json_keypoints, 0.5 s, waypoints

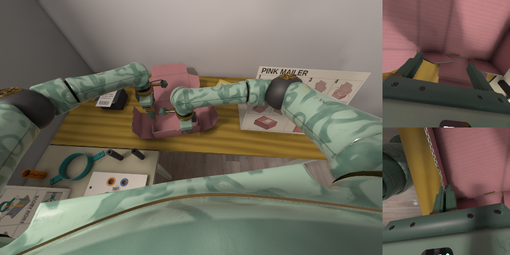R 402 -24 838, -1 0 -100, 100 0 -1, 2. L 534 127 857, 3 0 -100, -100 0 -3, 96. Base. Head -8 62. Camera 122 -9 1378, 47 -7 -88, -14 -99 0
{"right": {"points": [403.0, -23.8, 958.4, 391.2, -24.2, 838.5, 413.6, -24.1, 838.3]}, "left": {"points": [530.7, 127.6, 976.6, 476.3, 127.5, 854.9, 592.5, 127.4, 858.5]}, "base": [0.0, 0.0, 0.000], "head": [-0.141, 1.081]}

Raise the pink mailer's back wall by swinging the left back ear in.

{"right": {"points": [405.3, -24.4, 956.4, 395.3, -24.2, 836.4, 415.3, -24.7, 836.4]}, "left": {"points": [483.1, 128.0, 974.5, 418.2, 127.9, 858.2, 533.5, 127.5, 851.2]}, "base": [0.1, 0.1, 0.000]}
